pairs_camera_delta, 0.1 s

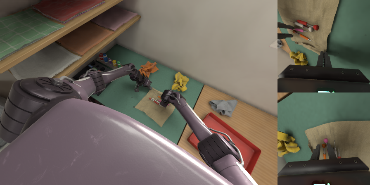R 218 72 862, 23 23 95, -59 80 -6, 24. L 96 -36 926, 58 40 71, -71 -17 68, 2. Base. Head 35 59. Camera 808, 0 -51 -86

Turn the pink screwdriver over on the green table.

R: position x=-6 y=-4 z=-24 rotation rx=-0.5 ry=-0.2 rz=+0.1 grip=+10 | L: position x=+0 y=+0 z=+0 grip=+2 | base forward=+0 left=+0 turn_left=+0.0
